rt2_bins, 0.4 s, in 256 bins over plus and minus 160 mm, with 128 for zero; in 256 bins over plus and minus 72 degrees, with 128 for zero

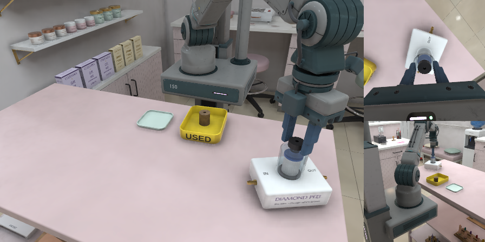R 581 403 134, 0 0 -100, 66 75 0, 39. Base. Camera 1031 366 445, -76 -36 -54, -40 92 -4

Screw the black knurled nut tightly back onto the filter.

0 128 128 128 128 128 212 165 128 128 128
